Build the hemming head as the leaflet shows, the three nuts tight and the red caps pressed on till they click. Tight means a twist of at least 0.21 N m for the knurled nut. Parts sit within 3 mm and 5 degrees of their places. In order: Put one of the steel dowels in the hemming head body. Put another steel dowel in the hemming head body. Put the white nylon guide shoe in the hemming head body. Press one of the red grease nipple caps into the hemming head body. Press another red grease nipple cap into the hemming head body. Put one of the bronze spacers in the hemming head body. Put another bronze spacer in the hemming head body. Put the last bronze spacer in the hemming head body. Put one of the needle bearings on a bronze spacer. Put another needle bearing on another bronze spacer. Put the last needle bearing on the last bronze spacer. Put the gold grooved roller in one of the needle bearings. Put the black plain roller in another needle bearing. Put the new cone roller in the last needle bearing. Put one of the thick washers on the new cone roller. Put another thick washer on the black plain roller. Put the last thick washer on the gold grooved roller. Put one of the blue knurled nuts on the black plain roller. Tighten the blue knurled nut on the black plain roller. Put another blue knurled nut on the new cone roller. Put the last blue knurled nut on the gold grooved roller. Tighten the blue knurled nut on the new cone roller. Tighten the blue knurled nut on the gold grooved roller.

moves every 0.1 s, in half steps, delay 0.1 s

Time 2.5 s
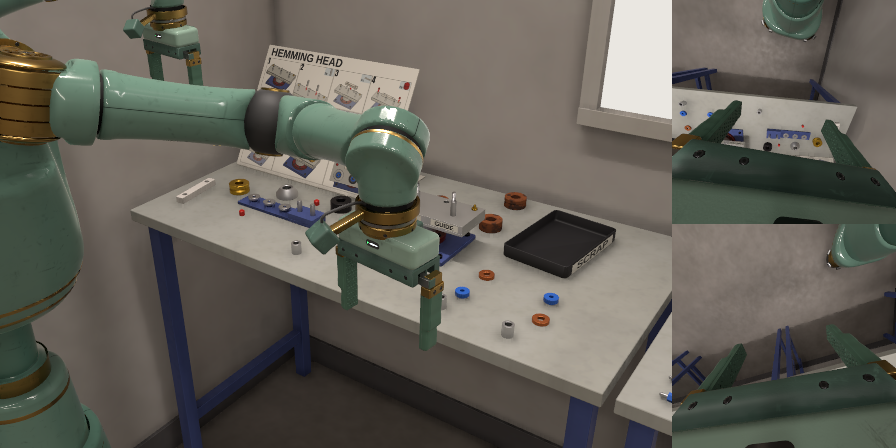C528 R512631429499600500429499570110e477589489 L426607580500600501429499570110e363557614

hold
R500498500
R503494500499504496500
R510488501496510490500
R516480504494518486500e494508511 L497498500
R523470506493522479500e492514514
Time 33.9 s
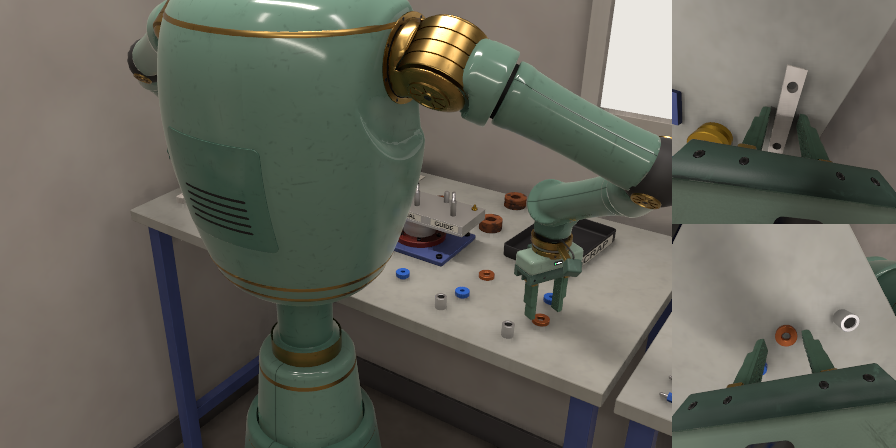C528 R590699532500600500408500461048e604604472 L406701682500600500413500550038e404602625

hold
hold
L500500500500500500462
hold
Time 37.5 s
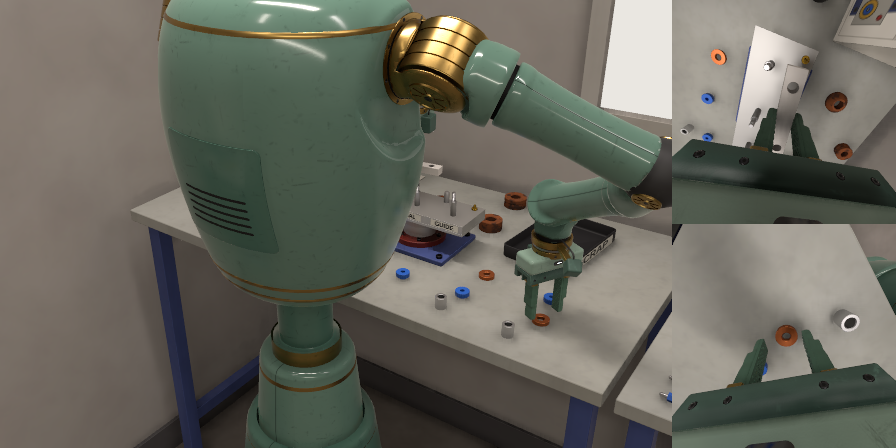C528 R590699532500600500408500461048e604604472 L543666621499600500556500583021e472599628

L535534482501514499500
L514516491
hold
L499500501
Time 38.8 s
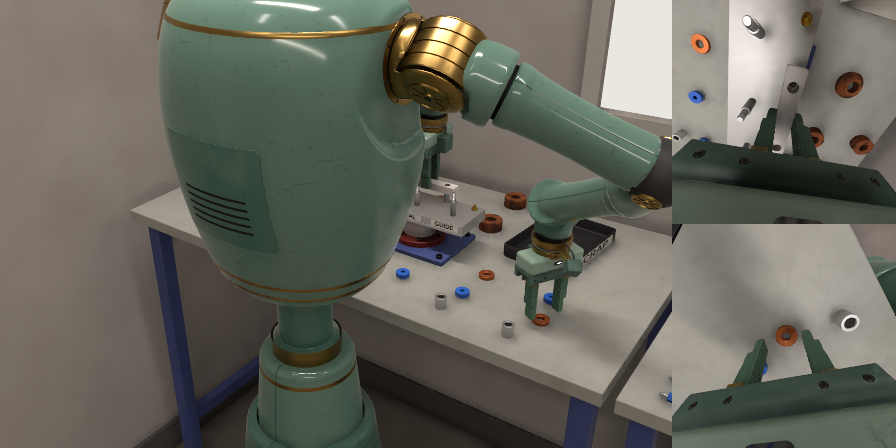C528 R590699532500600500408500461048e604604472 L547673619500600501561499579021e477603623

hold
hold
hold
L500514500
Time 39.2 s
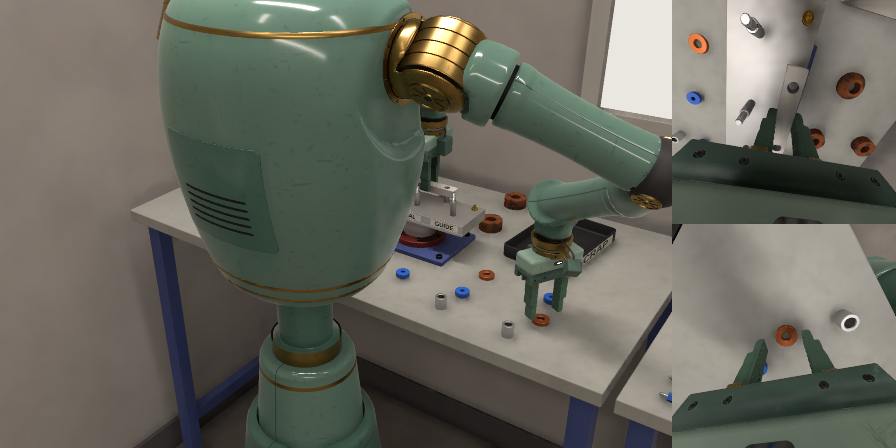C528 R590699532500600500408500461048e604604472 L547674619500600501561499579021e477603623

L500528500
L500524500
L499514499500500500515
L499506499500500500511
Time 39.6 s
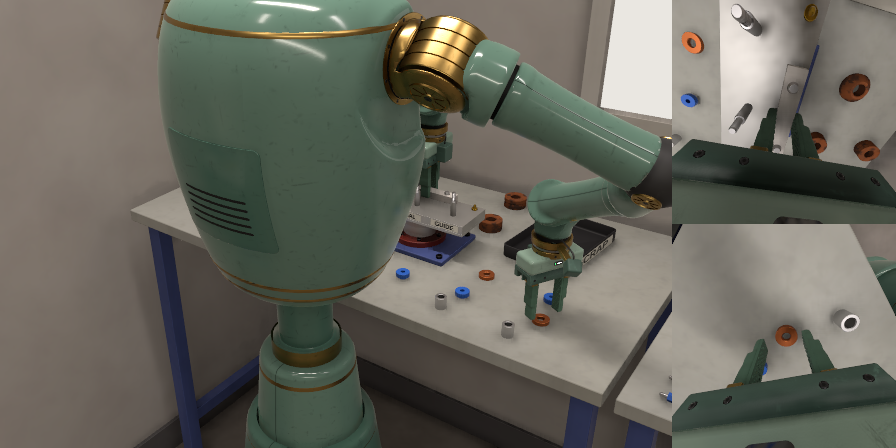C528 R590699532500600500408500461048e604604472 L548679619500600501561499579022e478606621

hold
hold
L499494501
L496466501500498500500
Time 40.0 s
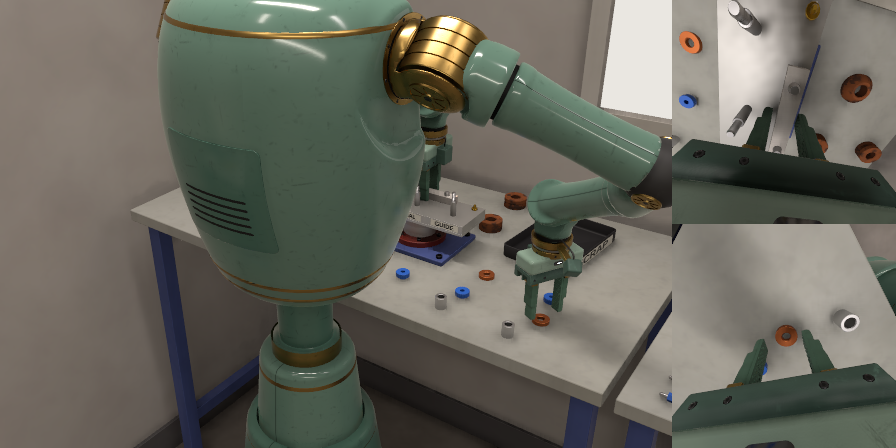C528 R590699532500600500408500461048e604604472 L547679619500600501561500579032e478606621

L489438506500494500500
L465430524500476500500e462456544
L439432541500456500500
L422440553500446500500
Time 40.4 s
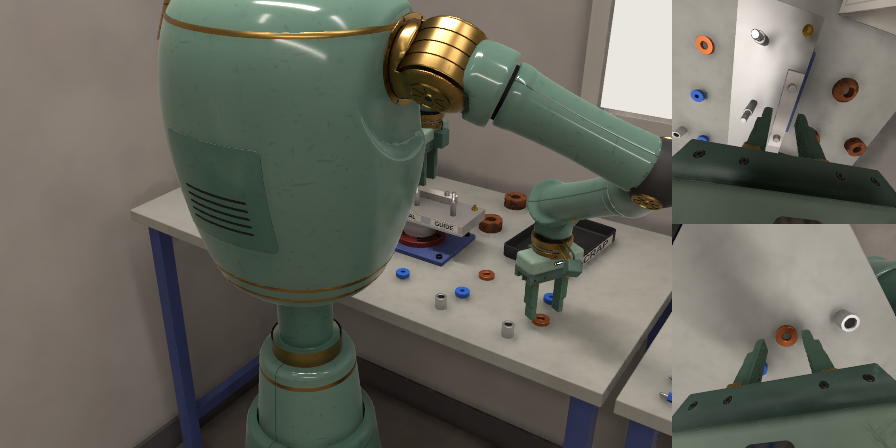C528 R590699532500600500408500461048e604604472 L542667622500600502550499586032e469598629

L417452555499442501500
L412480557499438501500
L414512555499438501500
L418542554499442501500
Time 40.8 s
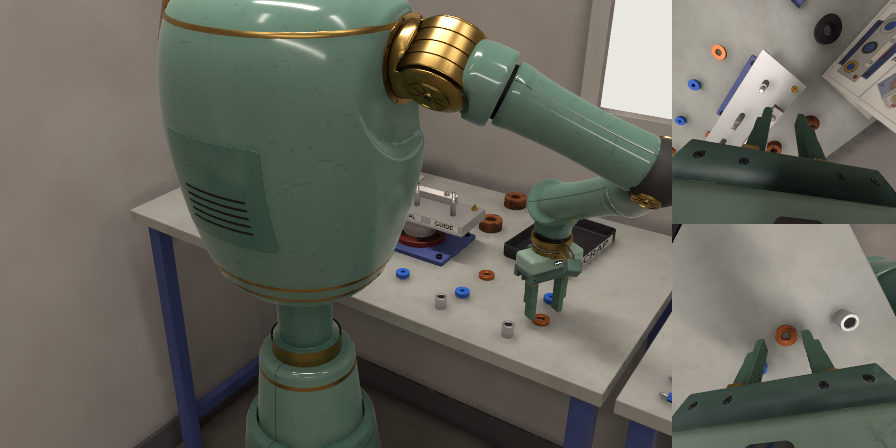C528 R590699532500600500408500461048e604604472 L524660634500600501509499600032e451593636

L422560553499446501500
L425566550500448500500
L425566547500448500500
L425566547500448500500
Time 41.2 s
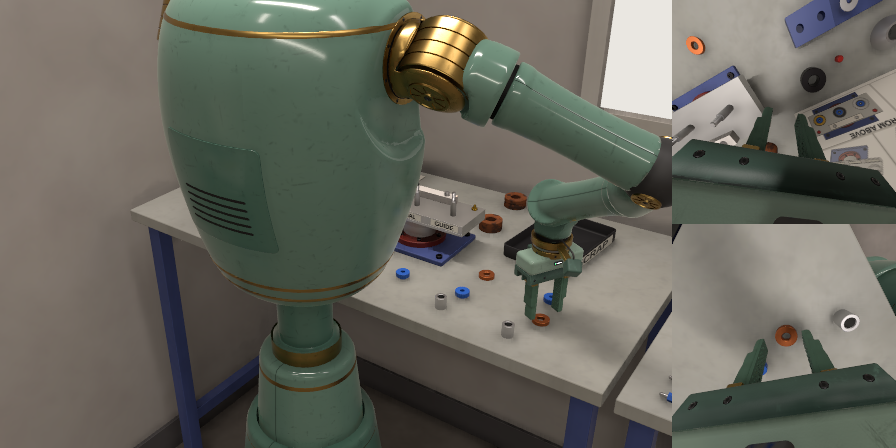C528 R590699532500600500408500461048e604604472 L507673645500600501468499595032e438598636

L425568550501448499500
L427568548501448499500
L429566545500450500500
L441560537500458500500
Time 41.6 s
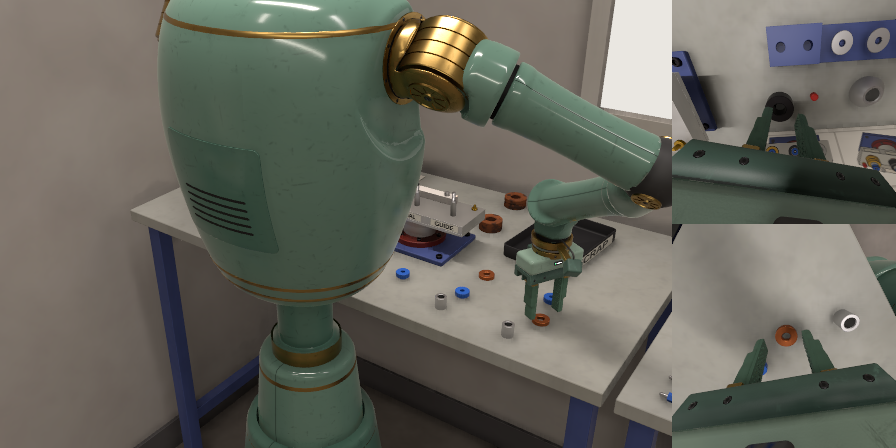C528 R590698532500600500408500461048e604604472 L491688655500600500434500575032e429602633

L456550527500470500500
L477528514500484500500
L493508504
L500500500503500500500
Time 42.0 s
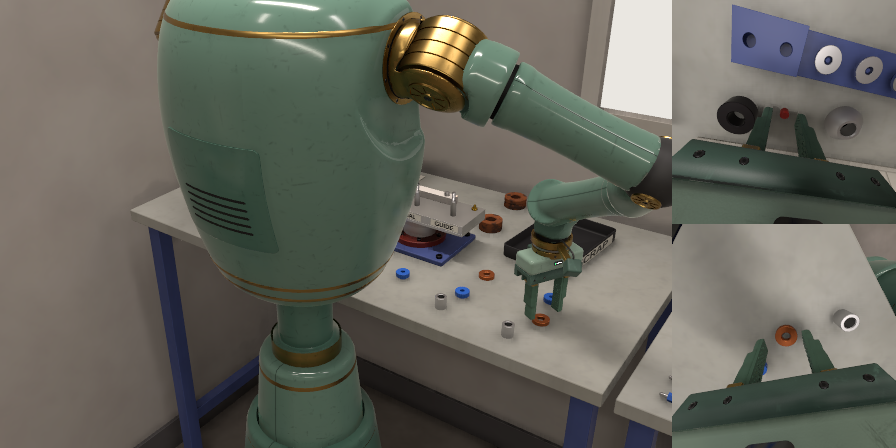C528 R590698532500600500408500461048e604604472 L483697660500600500421500561032e428605632

hold
L500498500
hold
hold
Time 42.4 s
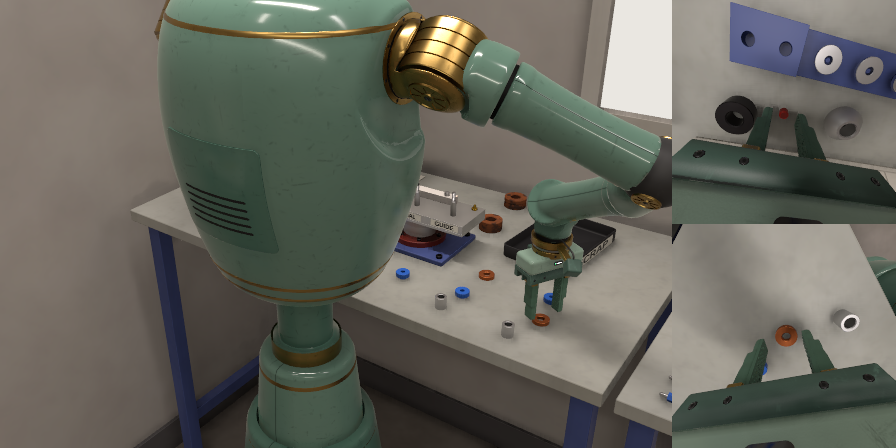C528 R590699532500600500408500461048e604604472 L483697660499600501421499561032e428605632

hold
L501516501
L503532506
L501528504
L500514500
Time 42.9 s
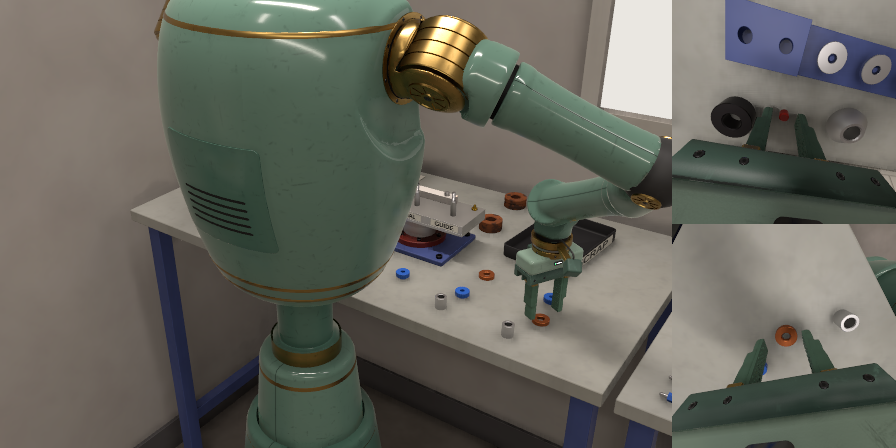C528 R590699532500600500408500461048e604604472 L484701660499600501421499561032e431608631

hold
hold
L500498500500500500468
hold
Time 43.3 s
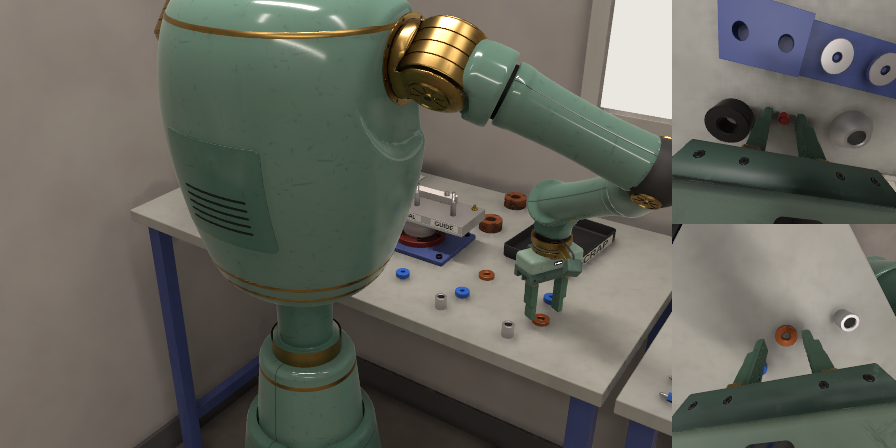C528 R590698532500600500408500461048e604604472 L484702660500600501421499561032e431608630

hold
hold
L501496499
L508472494
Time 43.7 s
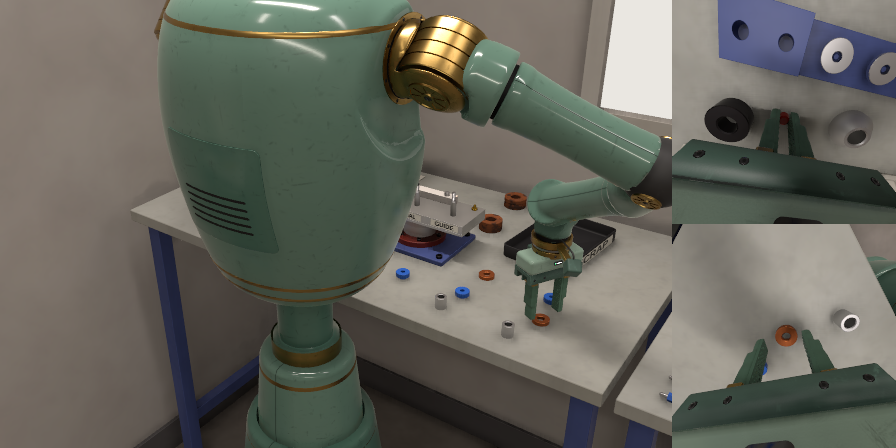C528 R590699532500600500408500461048e604604472 L484702660500600501421499561013e431608630

L521446487
L540434474
L558434462e521472516
L571440455
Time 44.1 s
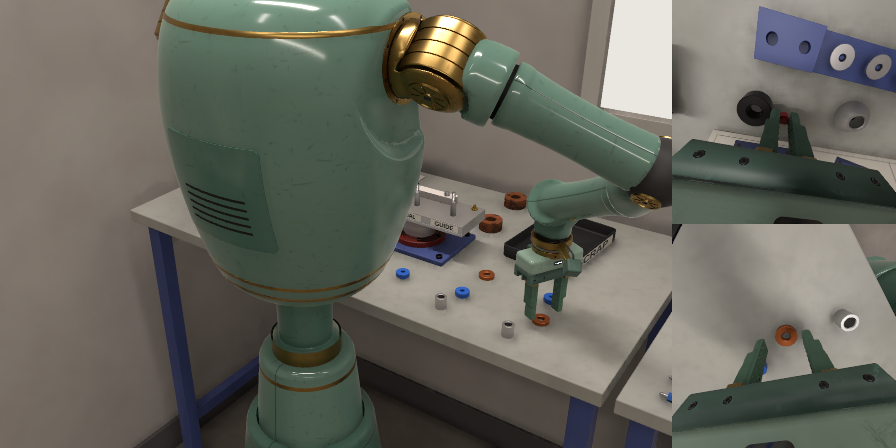C528 R590698532500600500408500461048e604604472 L492689655500600501421499561013e431602633

L578444453
L579446452
L578448450
L579452449
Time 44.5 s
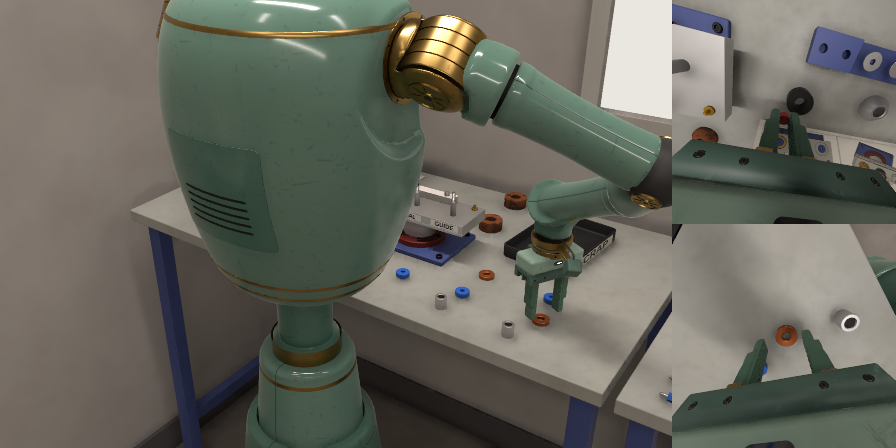C528 R590699532500600500408500461048e604604472 L509677645499600501421499561013e442599635

L578460450
L568484457
L552506467
L527510482
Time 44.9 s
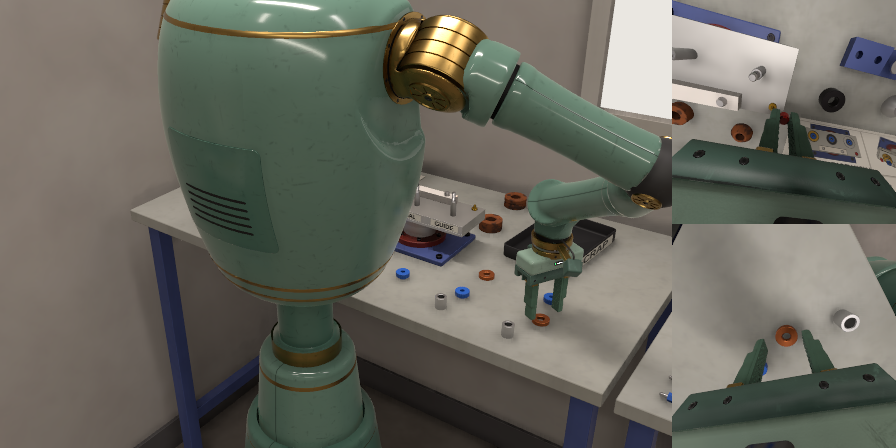C528 R590699532500600500408500461048e604604472 L524673637499600501421499561013e455599634

L507504493
hold
hold
hold
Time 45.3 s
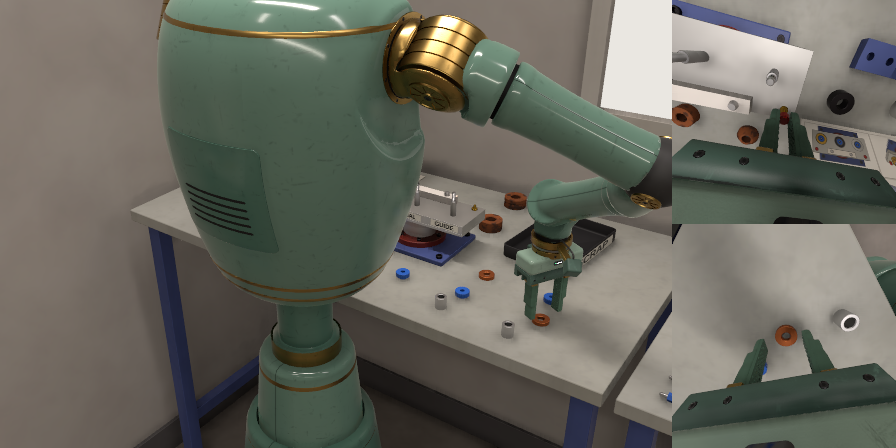C528 R590699532500600500408500461048e604604472 L525674636500600501421499561013e456599633

hold
L500504500
L499510499
L499512499499500499500
L500510500
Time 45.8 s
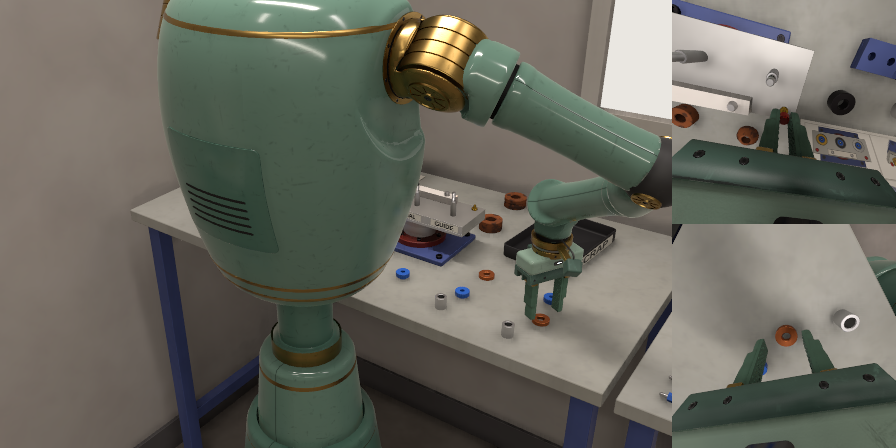C528 R590699532500600500408500461048e604604472 L525675636499600501421499561013e456600633

L500512500
L499514499
L499510499
hold
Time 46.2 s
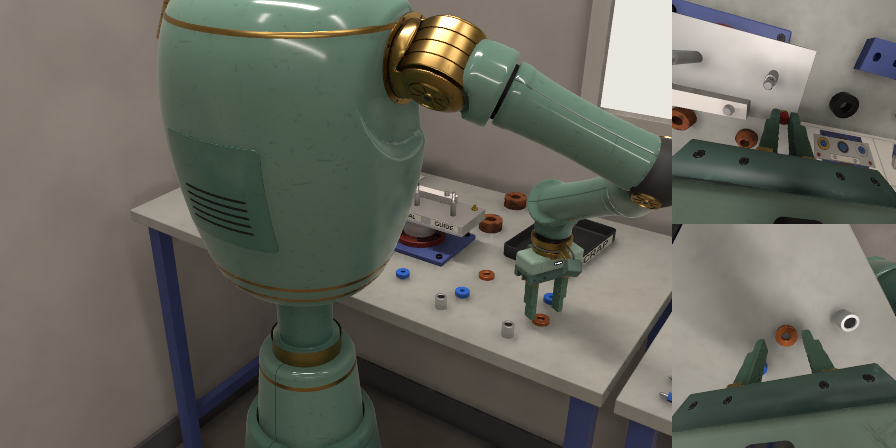C528 R590698532500600500408500461048e604604472 L525678636500600500421500561013e456601632

hold
L500508500500500500500
L500512500
L500514500
hold
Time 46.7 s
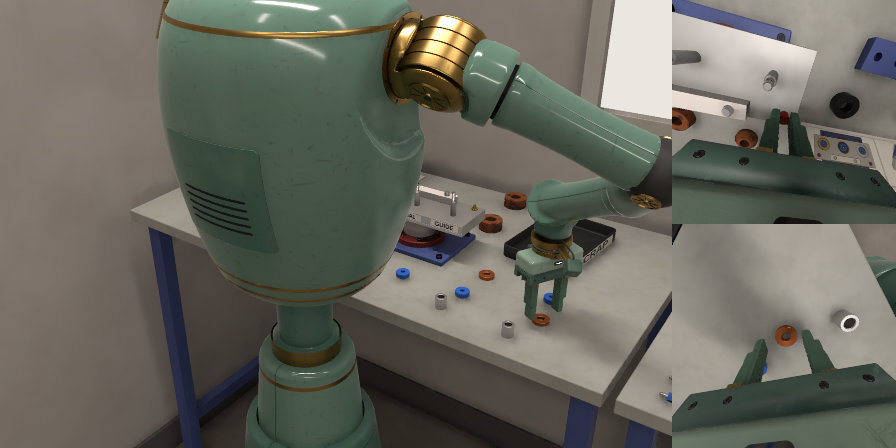C528 R589698531500600500408500461048e604604472 L525678636500600501421500561013e456602632

L500506500
L499498499
L499496499
hold
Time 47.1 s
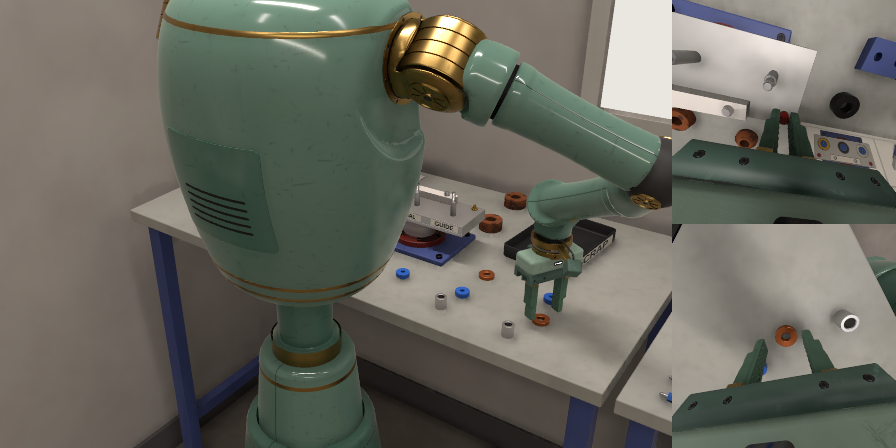C528 R590699532500600500408500461048e604604472 L525678636500600500421500561013e456602632

hold
L500496500500500500515
L500496500500500500513
hold
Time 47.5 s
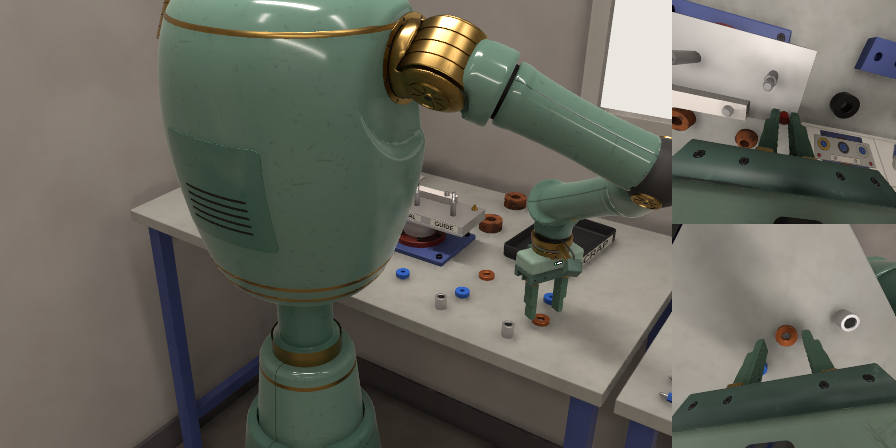C528 R590698532500600500408500461048e604604472 L525678636500600501421500561028e456601632

hold
L493486501500500500504
L483462503
L456458507
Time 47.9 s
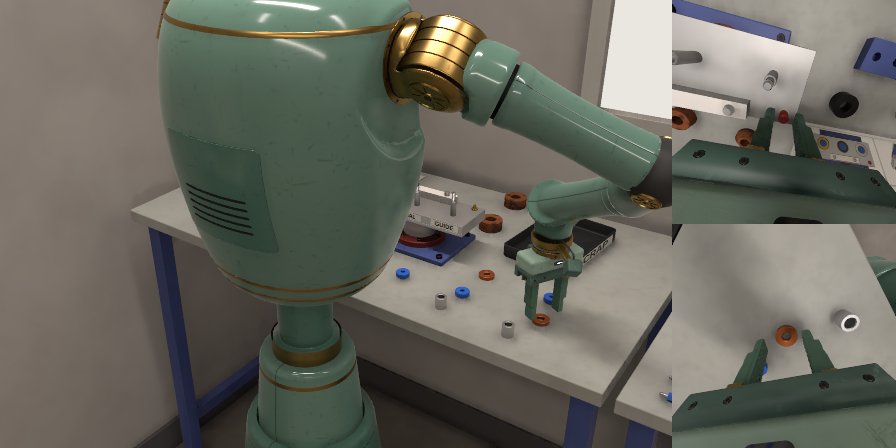C528 R590699532500600500408500461048e604604472 L524675636500600501421500561030e454599634

L424480512
L401504514
L395522517
L395530517
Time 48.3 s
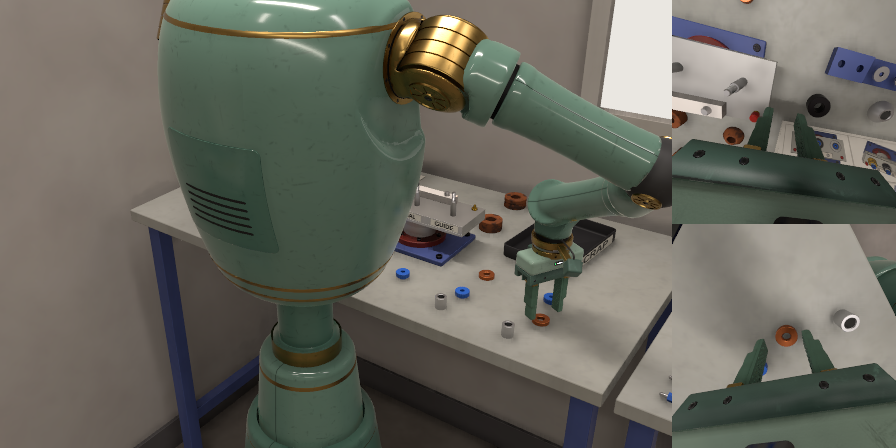C528 R590699532500600500408500461048e604604472 L507672638501600501421500561030e435597636

L398534517
L400534516
L400532516
L398532517
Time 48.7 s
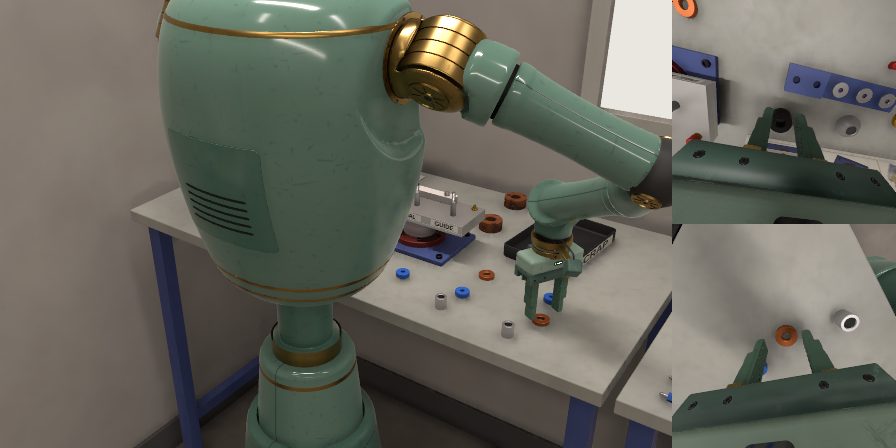C528 R590699532500600500408500461048e604604472 L488679641500600501421500561030e421597634

L398532517
L400532516e438480480
L401532514
L400532516
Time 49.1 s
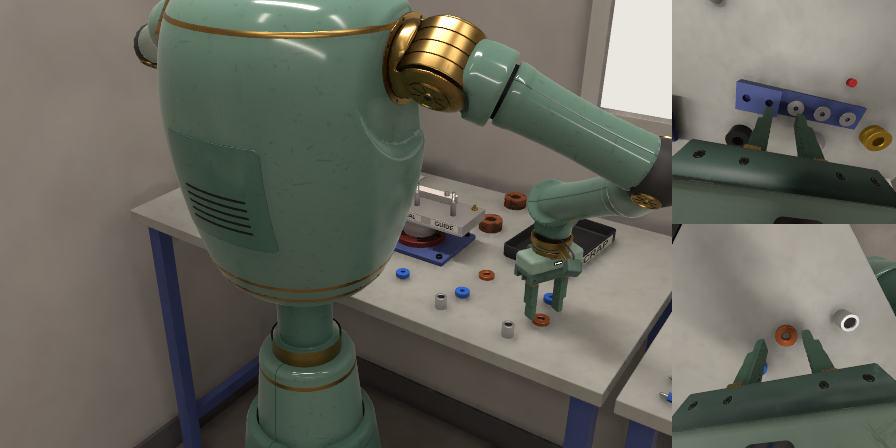C528 R590699532500600500408500461048e604604472 L466686644500600500421500561030e406594629

L398532517
L408532516
L429534511501500501500
L456526507
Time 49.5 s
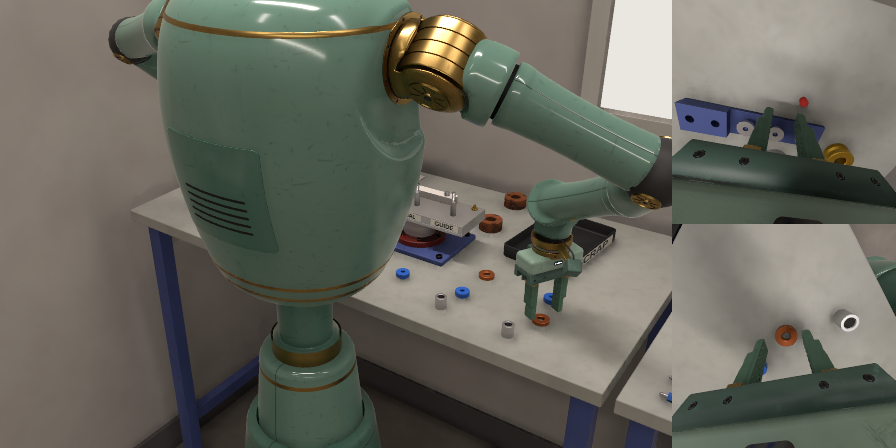C528 R590698532500600500408500461048e604604472 L443694648500600500421500561030e395591623

L480512503
hold
hold
hold
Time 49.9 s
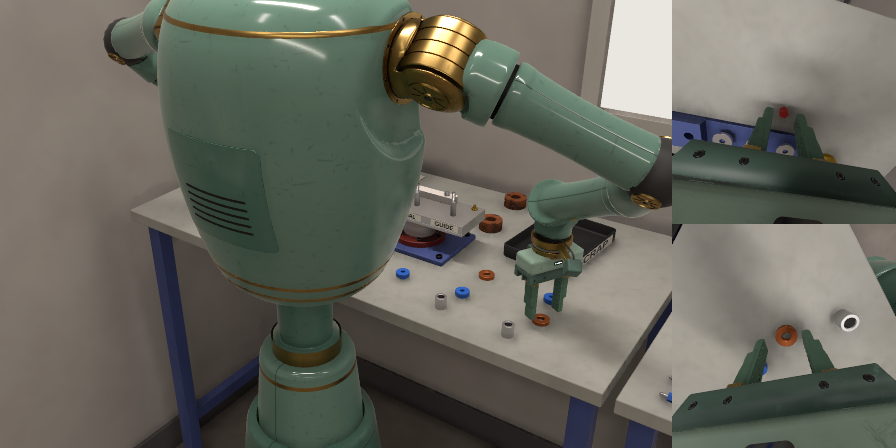C528 R590699532500600500408500461048e604604472 L439697648500600501421499561030e394591623

hold
hold
L501498499
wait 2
L500500500
hold
L501502499
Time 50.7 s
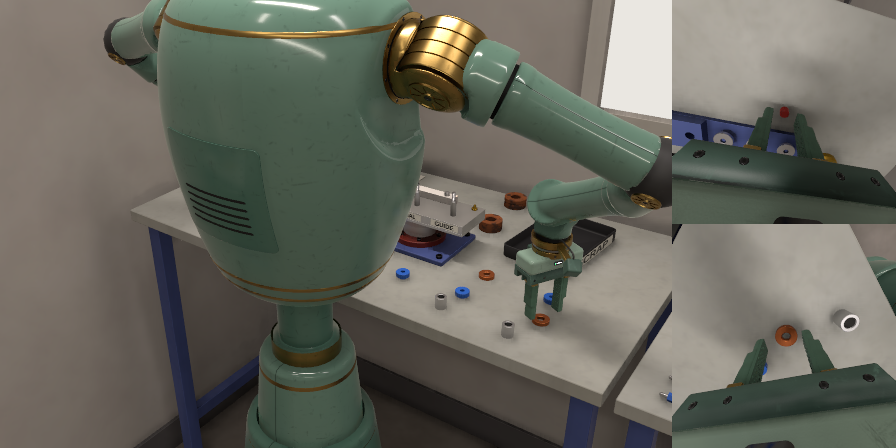C528 R590699532500600500408500461048e604604472 L439697648500600501421499561030e394591623

L501516501
L500530503
L499526504
L500512503
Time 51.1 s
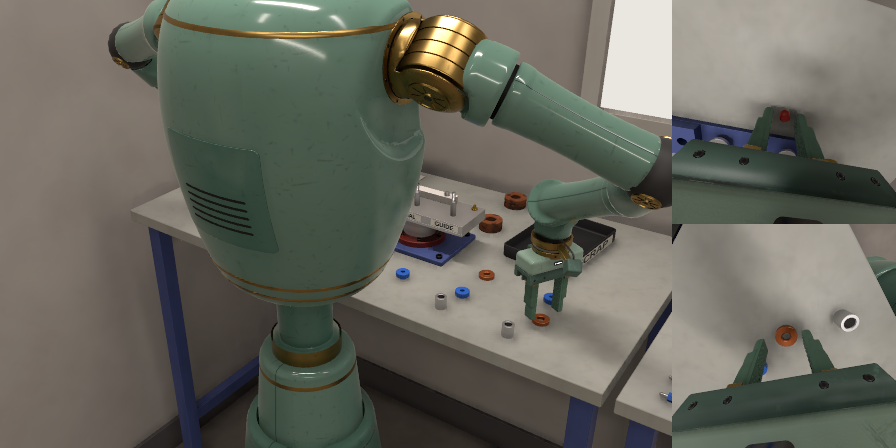C528 R590699532500600500408500461048e604604472 L439701649500600501421499561030e396594623

L500504500
hold
hold
L500498500500500500470
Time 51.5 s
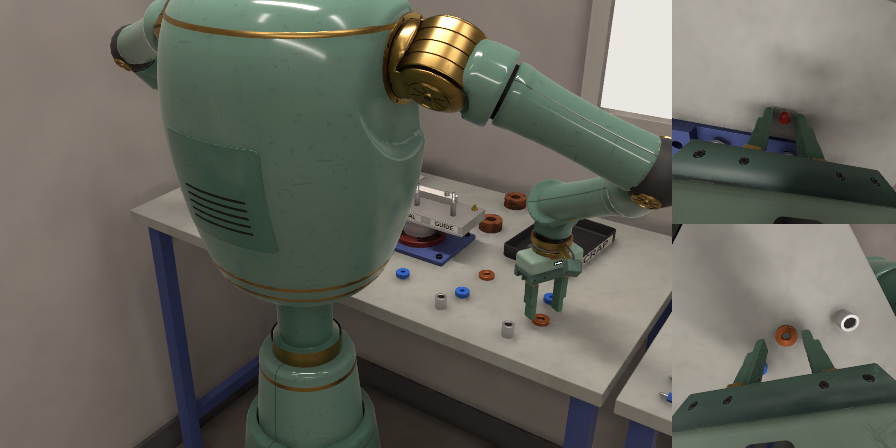C528 R590698532500600500408500461048e604604472 L439702649500600501421499561030e397594623

hold
hold
hold
L501496499
L518478493
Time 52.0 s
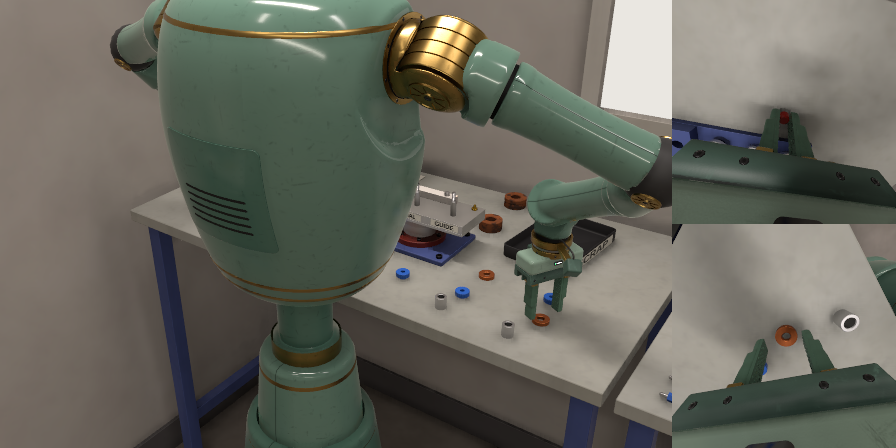C528 R590699532500600500408500461048e604604472 L439702649500600501421499561013e397594623

L540458486
L562448474
L581448467
L588450466
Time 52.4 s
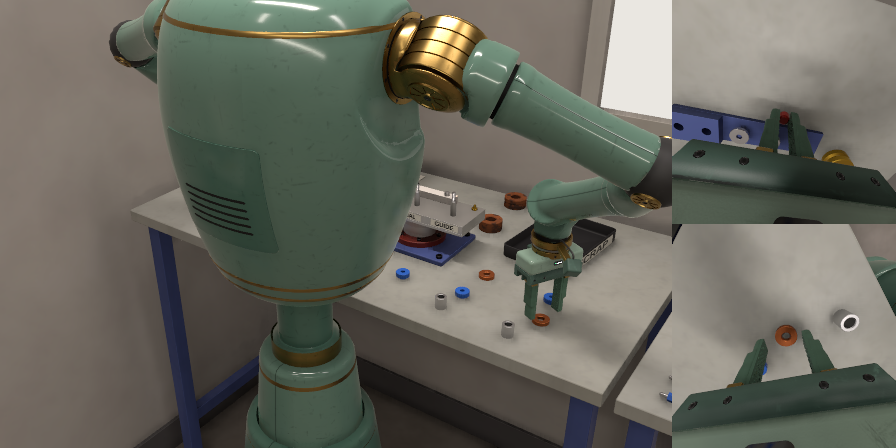C528 R590698532500600500408500461048e604604472 L449693645500600501421499561013e398592625

L590450466e540502523
L589450464
L588450466
L588450466
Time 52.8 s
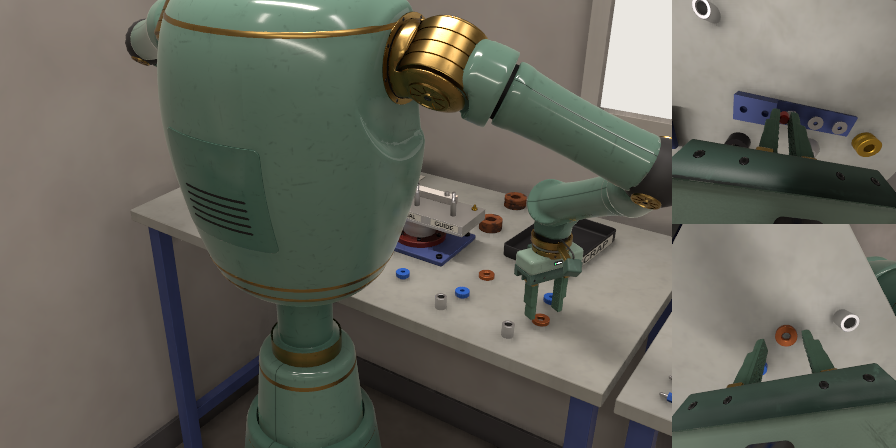C528 R590699532500600500408500461048e604604472 L469682638500600501421499561013e407593630

L590450466
L590450466
L589450464
L588448466
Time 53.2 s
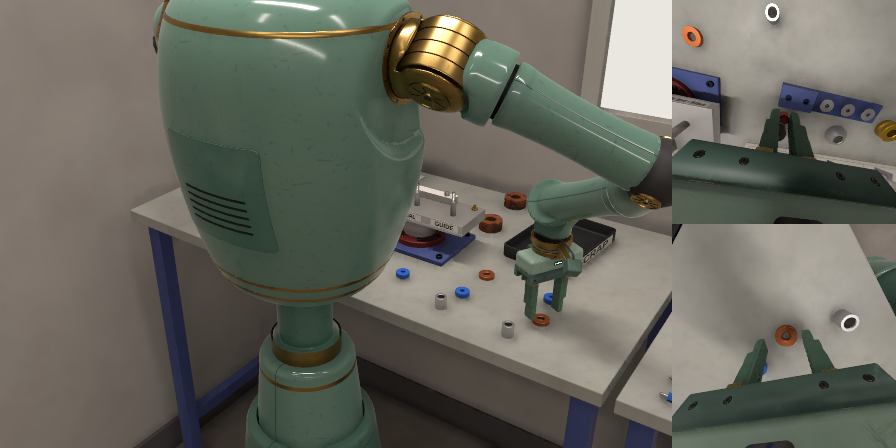C528 R590699532500600500408500461048e604604472 L489671631500600501421499561013e422594635

L588448466
L588450466
L589454464
L593464463499500499500
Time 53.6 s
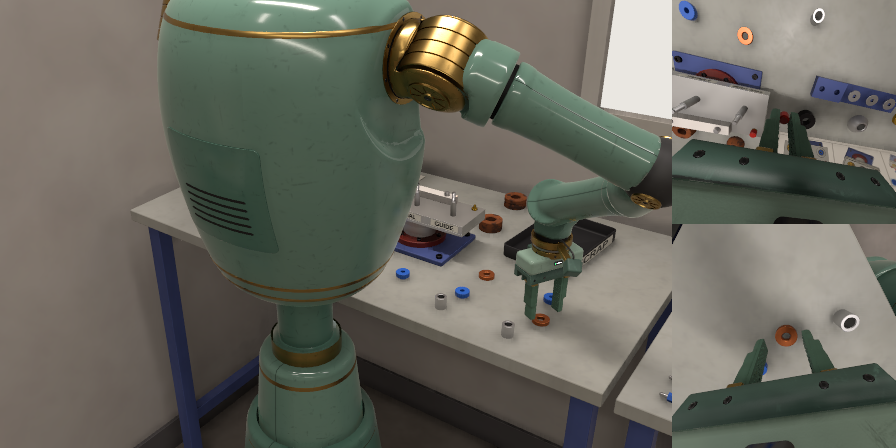C528 R590699532500600500408500461048e604604472 L508660624500600501421499561013e441592638

L596478463
L597492462
L599504460
L599510460
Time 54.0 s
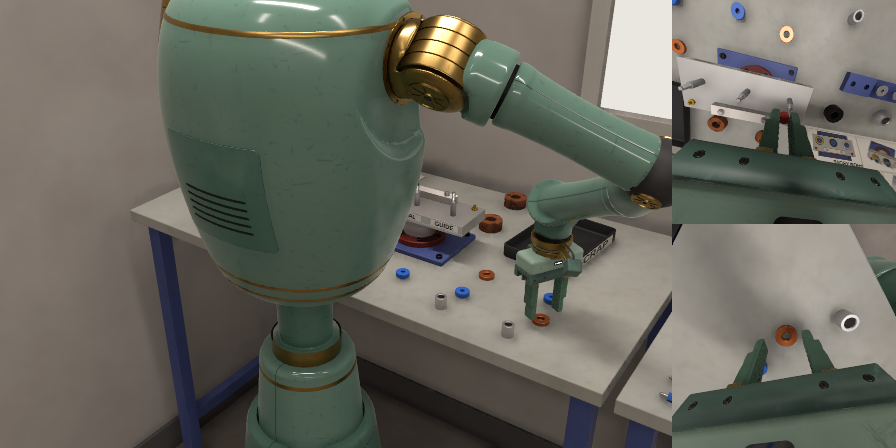C528 R590699532500600500408500461048e604604472 L529657616499600500421499561013e464592634

L597516462
L596528463
L592538464
L589546464
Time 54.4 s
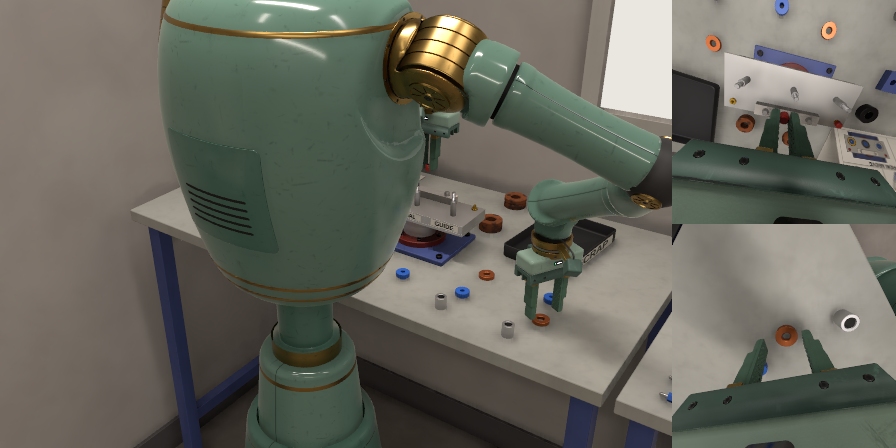C528 R590699532500600500408500461048e604604472 L551661609499600500421499561013e484595622

L586550467
L569550473
L549544481
L527528493
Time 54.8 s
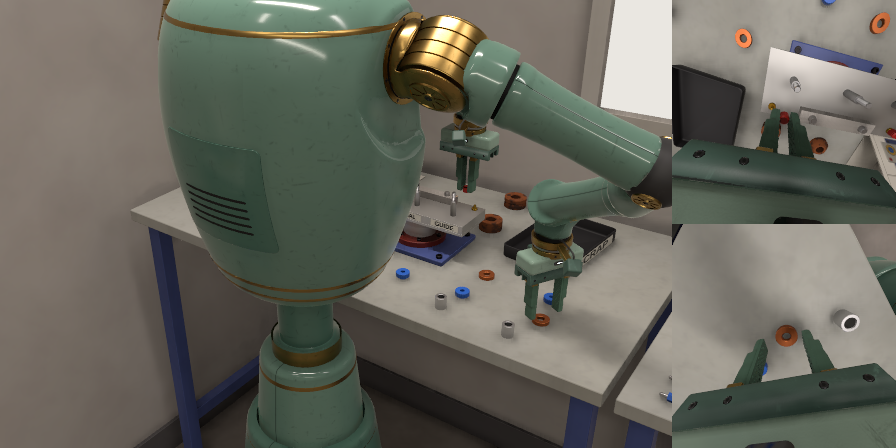C528 R590699532500600500408500461048e604604472 L568671602499600500421499561013e499600604

hold
hold
hold
hold
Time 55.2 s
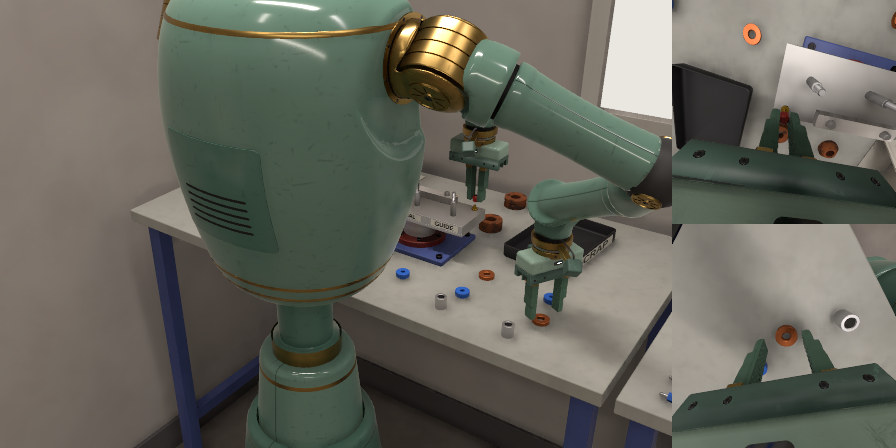C528 R590699532500600500408500461048e604604472 L570674602500600501421500561013e500600602

hold
hold
hold
L497500500
hold
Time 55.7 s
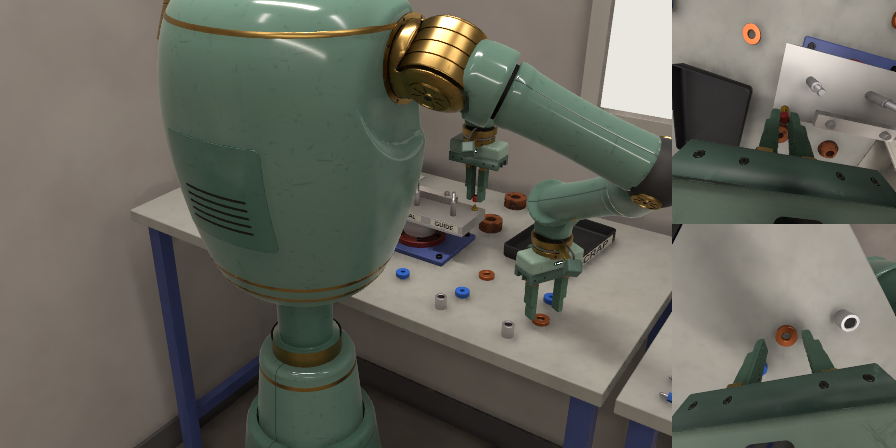C528 R590699532500600500408500461048e604604472 L570674602500600501421500561013e500600602

hold
hold
L499504501
L499508501
L499510499
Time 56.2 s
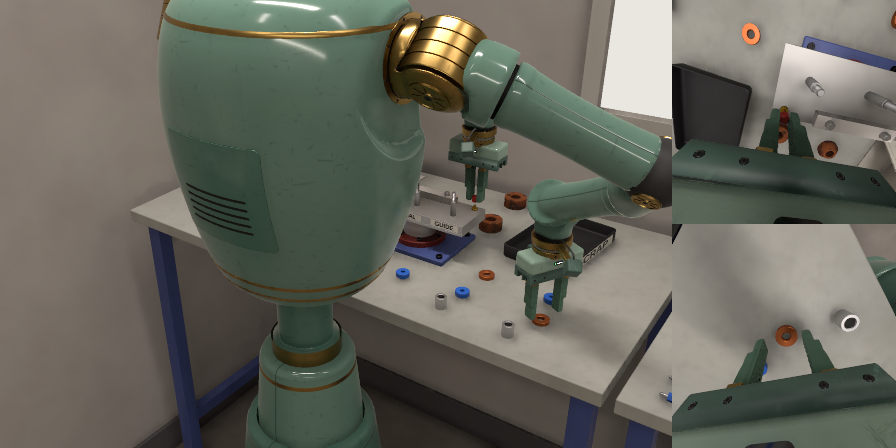C528 R590699532500600500408500461048e604604472 L570675602500600501421500561013e500601602

L499510499
L499512499
L500514500
L500510500
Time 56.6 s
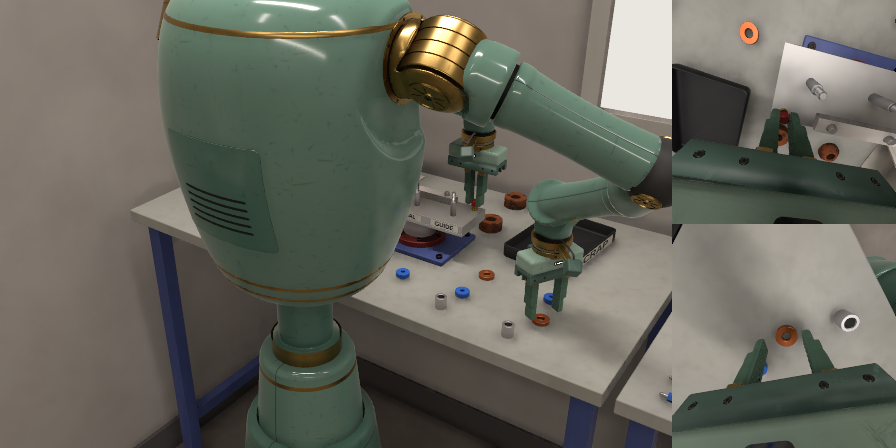C528 R590699532500600500408500461048e604604472 L570677602500600501421500561013e500602600

hold
hold
L499506501
L499512501
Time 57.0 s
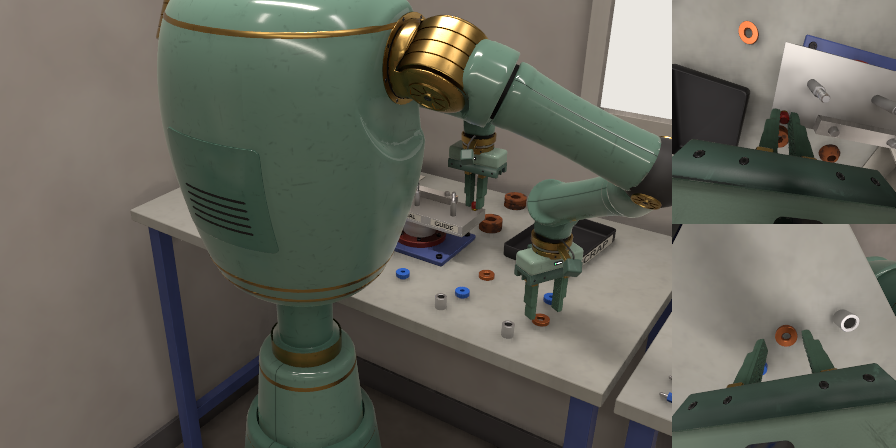C528 R590698532500600500408500461048e604604472 L570678602500600501421500561013e500602600

L499514501
hold
L499506501
L499500501
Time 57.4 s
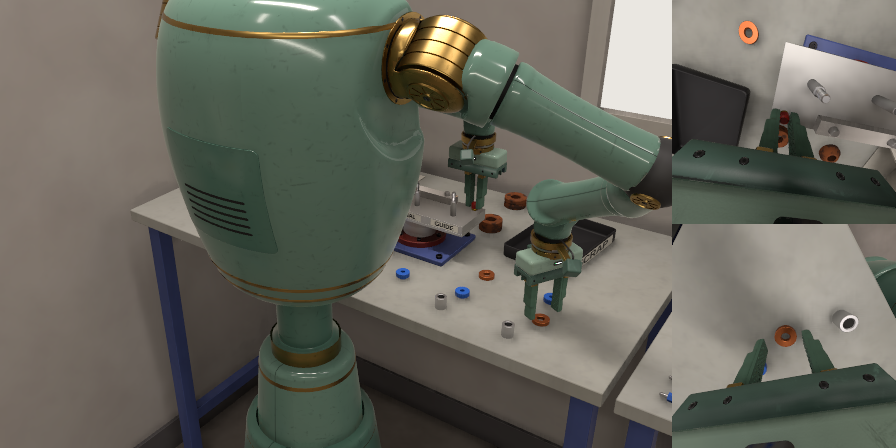C528 R589699531500600500408500461048e604604472 L570678602500600501421500561013e500602600

L499498501
hold
hold
R496512499
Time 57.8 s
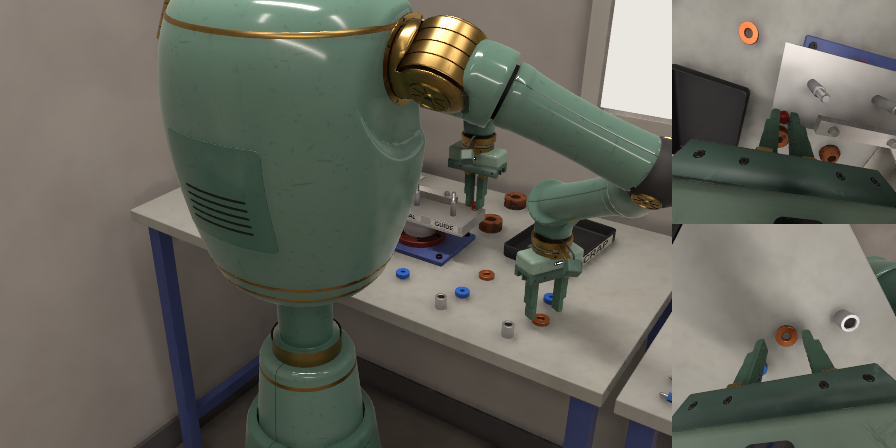C528 R590699532500600500408500461048e604604472 L570678602500600501421500561013e500602600

R493524499
R496520499
R499510499500500500460 L499498501501500501514
R499504501500500500460 L499498501501500501513
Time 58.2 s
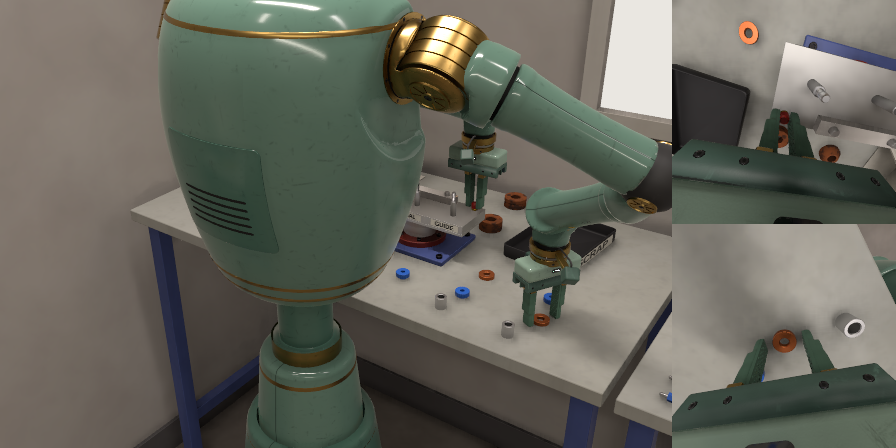C528 R589703531500600500408500461048e603606473 L570678602500600501421499561013e500602600

R499500501500500500460
hold
R500498500500500500460
L499498499
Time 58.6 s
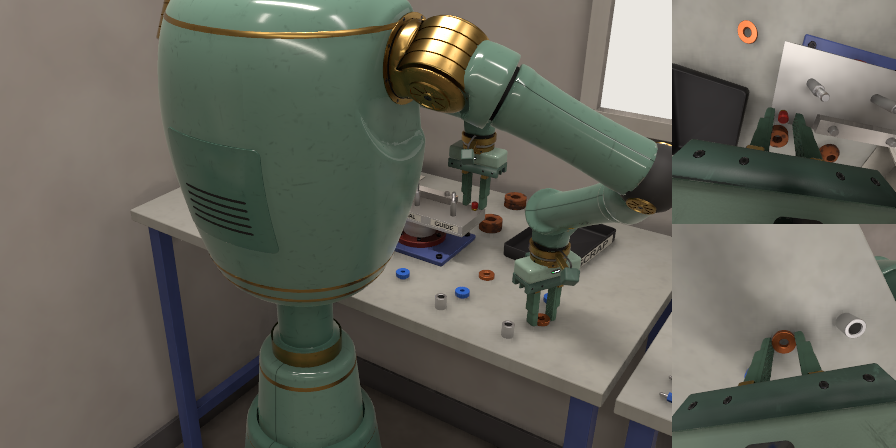C528 R589703531500600500408500461030e603606473 L570678602500600501421499561026e501602600

R499496501500502500500 L497494497500500500522
R492476517500508500500 L492470497
R482454535500516500500 L477442497
R470442558500526500500 L455426494499500499500e455470579
